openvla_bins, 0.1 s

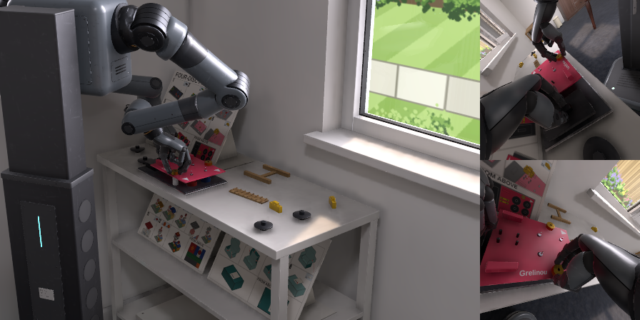R -208 29 2210, 0 94 35, 100 -3 9, 17, tips 13 30 123, 25 64 124, 6 64 124, -13 42 57. L -263 -14 2376, 0 94 34, -63 -26 73, 8, tips 17 -33 123, 24 -57 125, 6 -58 125, -14 -43 56. Base. Camera 849, 0 -94 -34

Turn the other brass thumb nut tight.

128 128 128 128 128 128 10 124 121 130 128 130 129 128 130 129 128 128 128 128 128 128 128 128 128 0 128 128 128 128 128 128 128 128 128 128 128 128 128 128 128
